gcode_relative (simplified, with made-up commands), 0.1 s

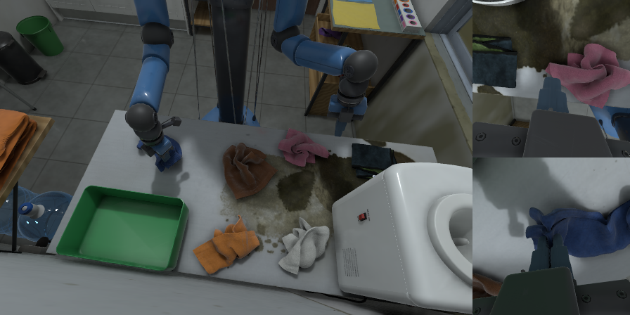R 502 -146 843, 0 0 -100, -48 -88 0, 7. L 375 432 953, 18 17 -97, -15 -97 -20, 0. Base. Camera 823 145 1540, -45 -5 -89, -14 99 2

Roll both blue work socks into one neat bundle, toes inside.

T1 G91 G1 X-0.1 Y-10.4 Z9.1 A-0.1 B0.0 C3.1 S5.2
